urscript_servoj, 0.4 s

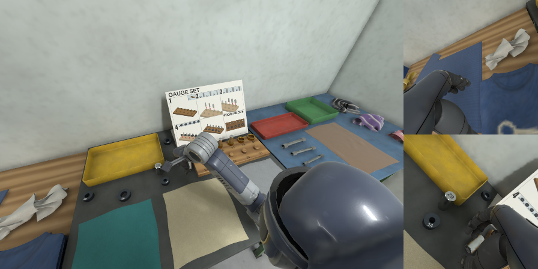R joints 51 30 -60 119 18 -95 21, 461 -198 83, 0 0 -100, 100 2 0, 33, tips 15 24 124, 23 71 125, 6 72 125, -10 40 66, -21 39 59. L joints 92 64 -48 114 66 -101 12, 371 442 222, 0 0 -100, -98 -21 0, 96, tips 15 12 123, 21 -106 124, 4 -106 125, -13 -107 122, -28 -104 102. Torso joints 572. Base. Head -34 41. Camera 102 -46 601, 62 -42 -66, -56 -83 0
servoj([0.8983, 0.5216, -1.0513, 2.0696, 0.3128, -1.6537, 0.3620]) # right
rq_move(167) # right
set_thumb([0.015, 0.024, 0.124]) # right
set_index([0.023, 0.071, 0.125]) # right
set_middle([0.006, 0.072, 0.125]) # right
set_ring([-0.010, 0.040, 0.066]) # right
set_little([-0.021, 0.039, 0.059]) # right
servoj([1.6047, 1.1158, -0.8371, 1.9862, 1.1492, -1.7594, 0.2158]) # left
rq_move(0) # left
set_thumb([0.015, 0.012, 0.123]) # left
set_index([0.021, -0.106, 0.124]) # left
set_middle([0.004, -0.106, 0.125]) # left
set_ring([-0.013, -0.107, 0.122]) # left
set_little([-0.028, -0.104, 0.102]) # left
set_torso([0.572])
set_base([0.000, 0.000, 0.0000])
set_head([-0.5969, 0.7234])

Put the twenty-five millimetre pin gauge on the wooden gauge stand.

servoj([0.9574, 0.5896, -1.0329, 2.0446, 0.4999, -1.6097, 0.1664]) # right
rq_move(168) # right
set_thumb([0.015, 0.023, 0.124]) # right
set_index([0.023, 0.070, 0.125]) # right
set_middle([0.006, 0.071, 0.125]) # right
set_little([-0.021, 0.040, 0.059]) # right
